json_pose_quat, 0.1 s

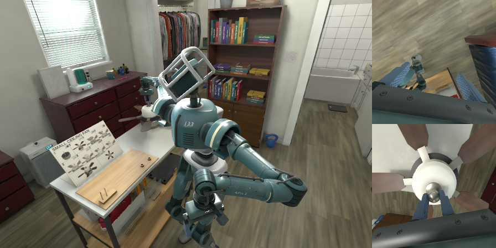R -159 -782 238, -1 0 -100, 65 -76 -1, 25. L 349 370 263, 1 0 -100, 93 -36 1, 110. Base. Camera 655 651 906, -57 -66 -49, -74 67 -4
{"right": {"position": [-0.159, -0.782, 0.238], "rotation": [0.004, -0.937, -0.349, 0.005], "gripper": 0.025}, "left": {"position": [0.349, 0.370, 0.263], "rotation": [0.002, 0.824, 0.566, 0.003], "gripper": 0.110}, "base": [0.000, 0.000, 0.000]}

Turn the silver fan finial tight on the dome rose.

{"right": {"position": [-0.158, -0.782, 0.238], "rotation": [0.000, -0.993, -0.120, 0.007], "gripper": 0.000}}
